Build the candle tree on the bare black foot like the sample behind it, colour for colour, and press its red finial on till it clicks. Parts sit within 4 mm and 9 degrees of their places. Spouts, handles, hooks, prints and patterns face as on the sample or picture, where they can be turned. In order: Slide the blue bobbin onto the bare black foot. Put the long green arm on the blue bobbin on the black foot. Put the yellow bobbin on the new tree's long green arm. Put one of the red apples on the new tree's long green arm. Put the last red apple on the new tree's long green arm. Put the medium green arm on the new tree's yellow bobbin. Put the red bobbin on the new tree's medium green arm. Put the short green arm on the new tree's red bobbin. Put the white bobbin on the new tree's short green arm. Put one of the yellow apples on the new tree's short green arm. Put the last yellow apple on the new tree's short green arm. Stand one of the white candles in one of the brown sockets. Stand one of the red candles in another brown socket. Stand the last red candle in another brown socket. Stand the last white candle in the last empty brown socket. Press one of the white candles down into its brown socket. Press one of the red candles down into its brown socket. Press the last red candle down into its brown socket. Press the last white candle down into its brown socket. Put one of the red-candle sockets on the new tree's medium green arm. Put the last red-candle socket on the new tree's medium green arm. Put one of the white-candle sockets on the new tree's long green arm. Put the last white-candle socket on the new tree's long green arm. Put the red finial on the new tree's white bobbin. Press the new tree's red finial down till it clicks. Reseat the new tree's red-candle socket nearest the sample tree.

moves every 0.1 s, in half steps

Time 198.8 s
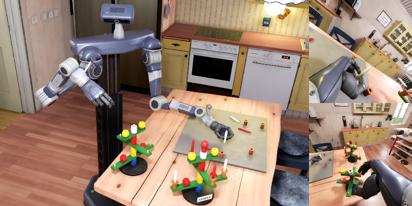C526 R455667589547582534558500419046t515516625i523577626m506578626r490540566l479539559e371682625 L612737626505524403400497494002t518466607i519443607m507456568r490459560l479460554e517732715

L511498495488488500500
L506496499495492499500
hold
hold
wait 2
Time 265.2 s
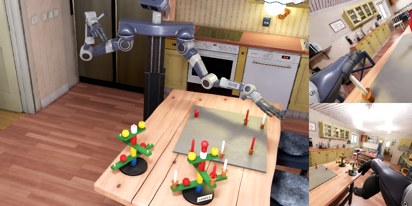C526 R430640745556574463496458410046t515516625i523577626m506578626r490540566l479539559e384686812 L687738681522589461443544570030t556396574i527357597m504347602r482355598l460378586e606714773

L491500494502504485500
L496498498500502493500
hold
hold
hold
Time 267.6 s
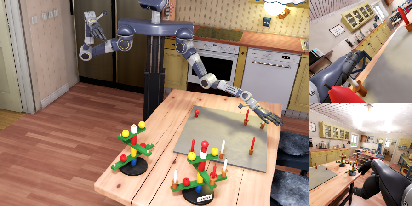C526 R429640746556574462496457410046t515516625i523577626m506578626r490540566l479539559e384686812 L686749681529588462449548571030t556396574i527357597m504347602r482355598l460378586e605714772

hold
hold
L495528503
L495506503
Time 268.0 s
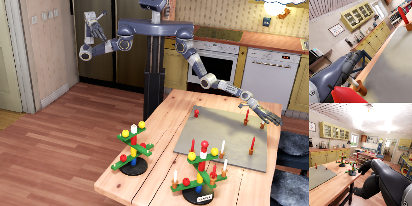C526 R429640745556574463496458410046t515516625i523577626m506578626r490540566l479539559e384686812 L686749681528589464448546572030t556396574i527357597m504347602r482355598l460378586e605715772

L498480501
L498452504496502500500
L477428512495508499500
L450424519497514499500
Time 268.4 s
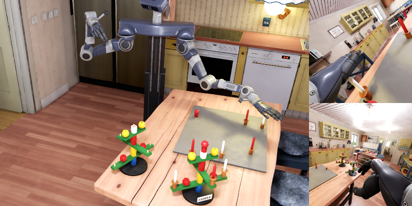C526 R430640745556574463496458409046t515516625i523577626m506578626r490540566l479539559e384686812 L683739682526588461451547574030t556396574i527357597m504347602r482355598l460378586e604717774

L427442523499520498500
L414470524500524500500
L414500524501524502500
L422518522501522502500
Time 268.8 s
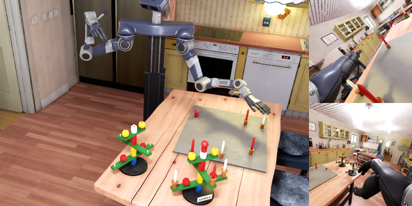C526 R430640745556574463496458409046t515516625i523577626m506578626r490540566l479539559e384686812 L665734687520588457464547581030t556396574i527357597m504347602r482355598l460378586e597725781

L448530515498516501500
L475530508498508501500
L491518505
L497506502
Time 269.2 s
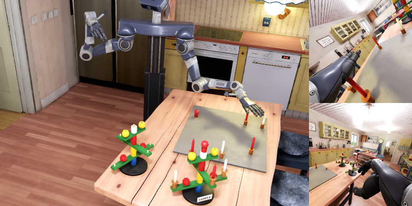C526 R430640745556574463496458410046t515516625i523577626m506578626r490540566l479539559e384686812 L659739688517588456469548582030t556396574i527357597m504347602r482355598l460378586e592728785

L499502503
hold
L501502502
L503518501
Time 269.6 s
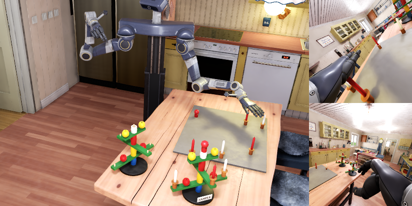C526 R430640745556574463496458410046t515516625i523577626m506578626r490540566l479539559e384686812 L659739688517588456469547582030t556396574i527357597m504347602r482355598l460378586e592728785

L503534501
L501534502
L501524502
L499520503
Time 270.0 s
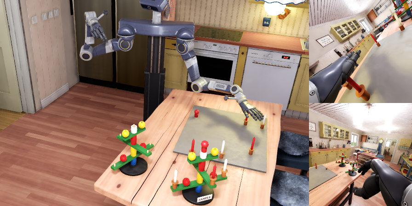C526 R430640745556574463496458410046t515516625i523577626m506578626r490540566l479539559e384686812 L660745688517588455468548582030t556396574i527357597m504347602r482355598l460378586e591729786

L498526504
L498536504
L497548502
L497558502502502503500
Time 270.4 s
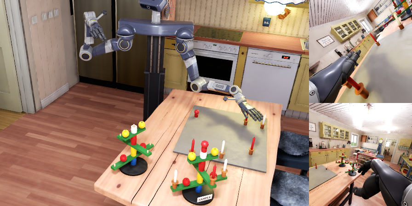C526 R429640746556574462496457410046t515516625i523577626m506578626r490540566l479539559e384686812 L659746689518588455469548582030t556396574i527357597m504347602r482355598l460378586e591729786

L497560502
L497550502
hold
L496540500
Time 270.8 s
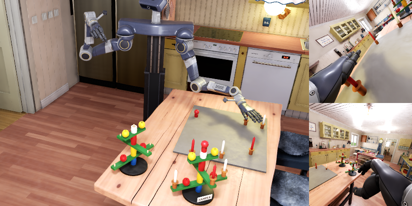C526 R429640746556574463496457410046t515516625i523577626m506578626r490540566l479539559e384686812 L659749689518588457469547583030t556396574i527357597m504347602r482355598l460378586e590729786

hold
L496538500
L498522501
L498504501
L502484496
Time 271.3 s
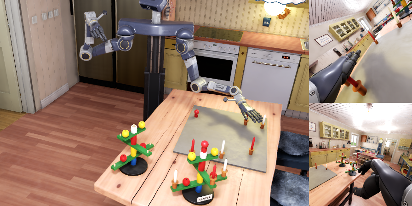C526 R429640745556574463496458410046t515516625i523577626m506578626r490540566l479539559e384686812 L659749689517589457469546583030t556396574i527357597m504347602r482355598l460378586e591729786

L507466489
L516460465497504499500e536476478
L524468439497506499500
L528474431497506499500
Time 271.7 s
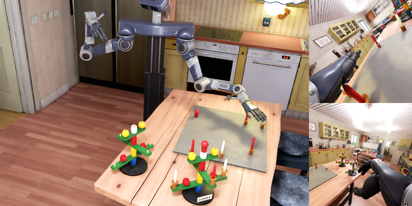C526 R430640745556574463496458410046t515516625i523577626m506578626r490540566l479539559e384686812 L663742681515588456471547583030t556396574i527357597m504347602r482355598l460378586e597724781

L523480434500506500500
L519484451500504500500
L514488468
L505492485
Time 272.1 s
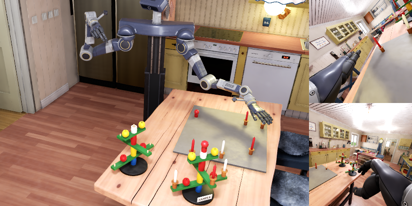C526 R430640745556574463496458409046t515516625i523577626m506578626r490540566l479539559e384686812 L667739669514589456473546584030t556396574i527357597m504347602r482355598l460378586e604715772

hold
hold
hold
hold
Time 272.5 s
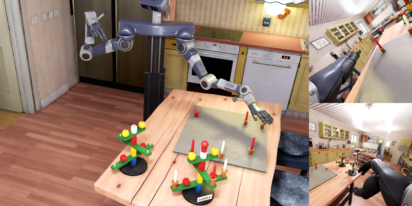C526 R430640745556574463496458410046t515516625i523577626m506578626r490540566l479539559e384686812 L667739669514588455473547584030t556396574i527357597m504347602r482355598l460378586e604715771

L501500502500502500500 B502496502
B506490506
B510482512
B514476516
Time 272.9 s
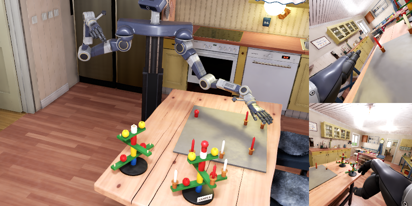C526 R427639741556574464498458409046t515516625i523577626m506578626r490540566l479539559e380686807 L666739670514588456472547584030t556396574i527357597m504347602r482355598l460378586e601714771

B518469520
B522463523
L497498502 B525458527
B527454530
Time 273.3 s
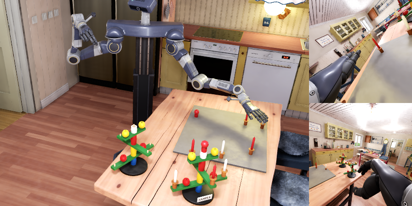C526 R416640725559574468505458410046t515516625i523577626m506578626r490540566l479539559e366686789 L659739673518588457466547581030t556396574i527357597m504347602r482355598l460378586e589714769

B530450533
B532446535
B534444537
B535442538
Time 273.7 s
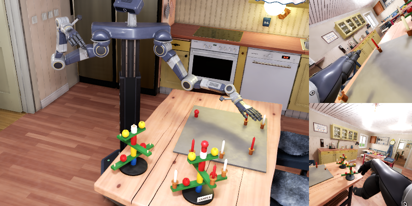C526 R403640701562574475515458411046t515516625i523577626m506578626r490540566l479539559e347686761 L651739676523588459457547577030t556396574i527357597m504347602r482355598l460378586e570714764

B536441539
B536441539
B536442538
B534443537
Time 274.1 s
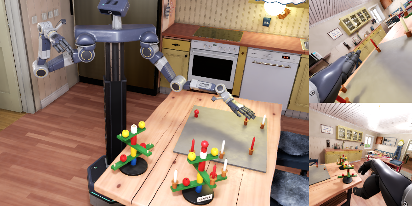C526 R392640674565574483525458413046t515516625i523577626m506578626r490540566l479539559e329686726 L641739679527588462448547571030t556396574i527357597m504347602r482355598l460378586e551714757

B533446535
B531449533
B528453531
B525457528
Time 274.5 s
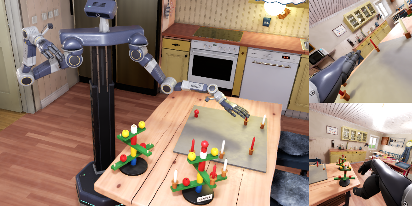C526 R385640649566574490534458416046t515516625i523577626m506578626r490540566l479539559e317686695 L632739680531588465441547566030t556396574i527357597m504347602r482355598l460378586e534715748

B522463525
B519468521
B515475517
B511481512
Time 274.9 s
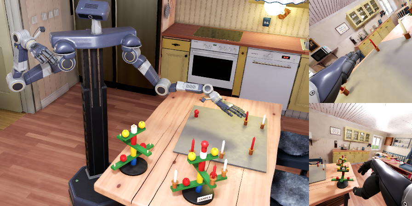C526 R382640635567574494539458418046t515516625i523577626m506578626r490540566l479539559e311686674 L627739680533588467437547562030t556396574i527357597m504347602r482355598l460378586e525715742

B506488507
B503495503
B506503498
B516509491
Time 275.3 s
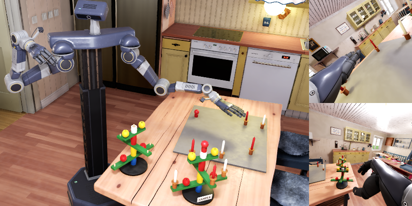C526 R382640633567574494539457419046t515516625i523577626m506578626r490540566l479539559e311686670 L627738679534588467437547562030t556396574i527357597m504347602r482355598l460378586e523715740

B528515483
B538519478
B546523474
B551525472
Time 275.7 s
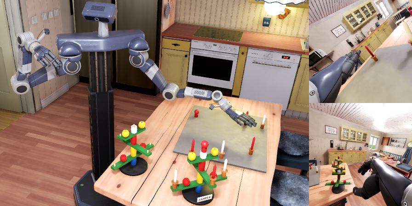C526 R391640623566574489533458416046t515516625i523577626m506578626r490540566l479539559e320686666 L638739651531588465442547566030t556396574i527357597m504347602r482355598l460378586e537714722

B552526471
B549525472
B543522475
B535518479
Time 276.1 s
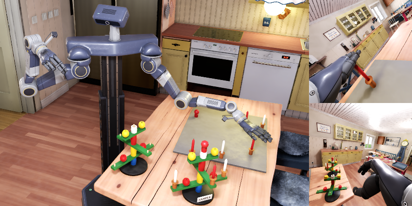C526 R401640610565574484527458413046t515516625i523577626m506578626r490540566l479539559e333686659 L649740618527589463447546571030t556396574i527357597m504347602r482355598l460378586e554715696

B525512485
B513506492
hold
hold
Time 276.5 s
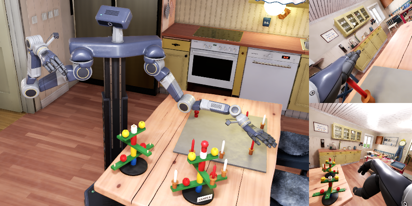C526 R402640607565574482525458413046t515516625i523577626m506578626r490540566l479539559e337686657 L651739610527589462449546572030t556396574i527357597m504347602r482355598l460378586e559715688

hold
hold
L503504493500500500500
hold
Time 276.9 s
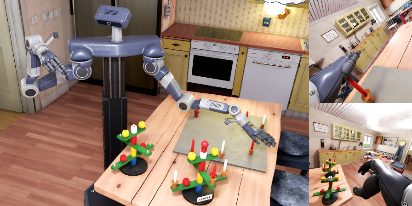C526 R401640608565574482524458413046t515516625i523577626m506578626r490540566l479539559e337686657 L650739610527588462449547572030t556396574i527357597m504347602r482355598l460378586e559714688

hold
hold
hold
hold
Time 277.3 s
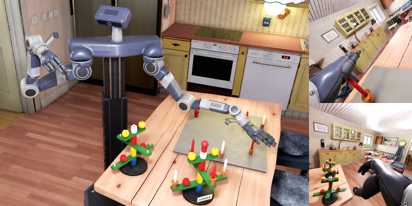C526 R401640608565574482525458413046t515516625i523577626m506578626r490540566l479539559e337686657 L650739610527588462449547572030t556396574i527357597m504347602r482355598l460378586e559715688

L502516499
L503532498
L502532499
L499522503
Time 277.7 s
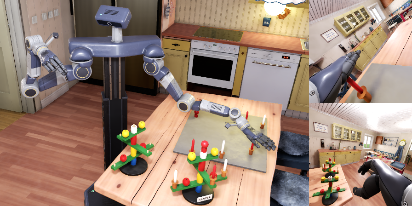C526 R402640607565574482525458413046t515516625i523577626m506578626r490540566l479539559e337686657 L651745610527588462449547572030t556396574i527357597m504347602r482355598l460378586e558714687

L498518504
L497518502
L494526501
L492536502
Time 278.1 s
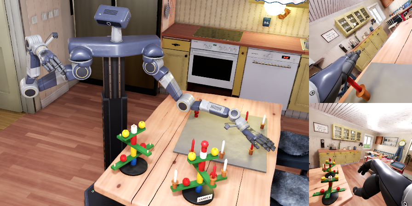C526 R400640608565574482524458413046t515516625i523577626m506578626r490540566l479539559e337686657 L651745610528588462449548572030t556396574i527357597m504347602r482355598l460378586e558714686

L492544502
L492554502
L492560502
L492560502
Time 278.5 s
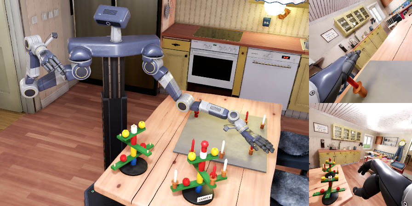C526 R400640608565574482524458413046t515516625i523577626m506578626r490540566l479539559e337686656 L650748610528588463449547572030t556396574i527357597m504347602r482355598l460378586e558715686

L492550502
hold
L492546502
hold
L492542502
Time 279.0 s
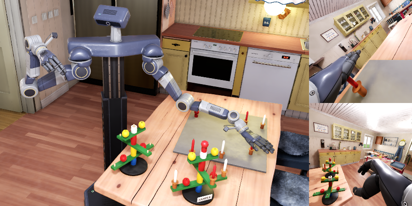C526 R400640608565574482524457413046t515516625i523577626m506578626r490540566l479539559e337686656 L650749610529588463449547572030t556396574i527357597m504347602r482355598l460378586e558714686

L494524501
L496500500
L496472500
L490442499495502499500
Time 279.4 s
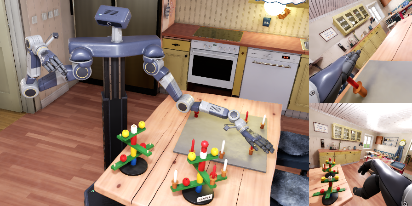C526 R402640607565574482525458413046t515516625i523577626m506578626r490540566l479539559e337686656 L650747610527589463448545573030t556396574i527357597m504347602r482355598l460378586e557716687

L460428492496508498500
L428434485497512499500
L408454479498514501500
L400472474500516500500
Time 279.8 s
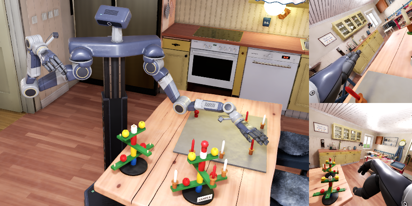C526 R401640608565574482525458413046t515516625i523577626m506578626r490540566l479539559e337686657 L636734607524588460454547575030t556396574i527357597m504347602r482355598l460378586e552721689

L399488473500518500500e462530514
L399498473501518502500
L404510477501516502500
L412520479498514501500
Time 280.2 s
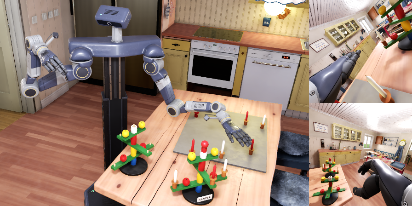C526 R401640607565574482525458413046t515516625i523577626m506578626r490540566l479539559e337686656 L614733601519588457464547581030t556396574i527357597m504347602r482355598l460378586e543727692

L438528486498510501500
L464528491500506500500
L486518497500504500500
hold
